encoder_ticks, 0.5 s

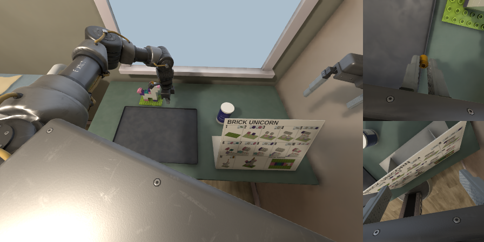R joints 130 30 -127 96 -72 32 151, 543 -287 427, 0 0 -100, 0 -100 0, 110. L joints 84 30 -116 73 -61 3 61, 583 316 97, 0 0 -100, 96 29 0, 14. Torso joints 805. Head 23 58. Camera 114 27 736, 48 20 -85, 39 -92 0
3528,2388,606,3146,1230,2414,3761,110,3005,2393,733,2874,1352,2084,2745,14,805,2309,2712

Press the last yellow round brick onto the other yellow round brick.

3528,2388,606,3147,1230,2413,3761,110,3174,2469,726,2872,1223,2197,2653,11,806,2308,2712
